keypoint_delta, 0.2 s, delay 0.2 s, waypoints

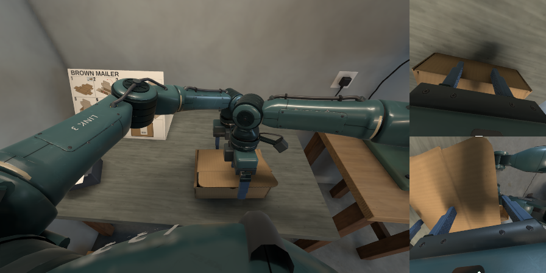R 94 426 251, 0 98 -18, 1 -18 -98, 100. L 85 514 439, 0 100 -10, 100 0 0, 60. Base. Head 15 46. Camera 588, 0 72 70, 100 0 0

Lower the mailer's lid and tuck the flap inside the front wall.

R501522510500502505496500497 L500507498500500499500500501 B500500500 E498500
